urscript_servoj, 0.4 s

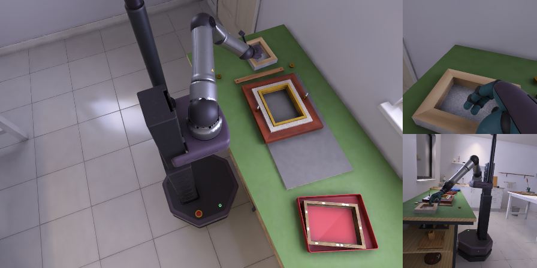R joints -69 73 -36 84 -28 -21 112, 521 477 870, -2 54 -84, 100 2 -1, 41, tips 15 19 125, 24 75 125, 6 75 125, -10 41 66, -21 39 60. Torso joints 782. Base. Camera -83 -459 1989, 12 43 -90, 94 -35 -4
servoj([-1.2109, 1.2825, -0.6308, 1.4728, -0.4824, -0.3718, 1.9495])
rq_move(147)
set_thumb([0.015, 0.019, 0.125])
set_index([0.024, 0.075, 0.125])
set_middle([0.006, 0.075, 0.125])
set_ring([-0.010, 0.041, 0.066])
set_little([-0.021, 0.039, 0.060])
set_torso([0.782])
set_base([0.000, 0.000, 0.0000])

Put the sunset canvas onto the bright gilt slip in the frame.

servoj([-1.2153, 1.3453, -0.6390, 1.4428, -0.4258, -0.3893, 1.9325])
rq_move(142)
set_thumb([0.015, 0.018, 0.125])
set_index([0.024, 0.076, 0.125])
set_ring([-0.010, 0.041, 0.065])
set_base([0.000, 0.000, 0.0005])
